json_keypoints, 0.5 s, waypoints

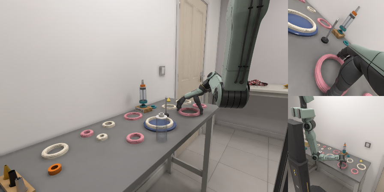R 385 -299 22, 7 2 -100, 96 28 7, 115, tips 20 -22 142, 27 130 147, 5 131 147, -16 124 145. Camera -10 541 329, 68 -70 -22, -72 -69 -3
{"arm": {"points": [377.3, -301.8, 141.3, 320.4, -317.7, 16.9, 450.1, -280.5, 26.3], "thumb": [20.0, -22.2, 142.2], "index": [27.1, 129.8, 147.1], "middle": [5.0, 130.8, 147.2], "ring": [-16.3, 124.1, 144.8]}}

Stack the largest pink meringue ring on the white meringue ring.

{"arm": {"points": [371.7, -287.1, 169.2, 315.8, -306.0, 44.7, 443.3, -262.1, 54.2], "thumb": [19.0, -18.2, 143.2], "index": [27.3, 123.0, 148.7], "middle": [5.3, 126.4, 148.1], "ring": [-16.3, 122.1, 145.8]}}
